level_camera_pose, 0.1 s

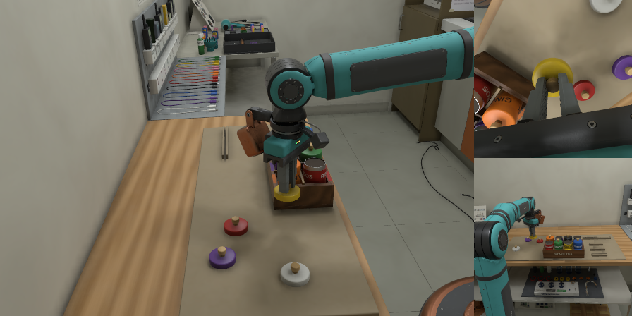R 83 481 778, 0 100 0, -60 0 -80, 16. Camera 1466, -2 47 88, 100 5 0
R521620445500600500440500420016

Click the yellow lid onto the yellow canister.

R525609458500600500440500420000
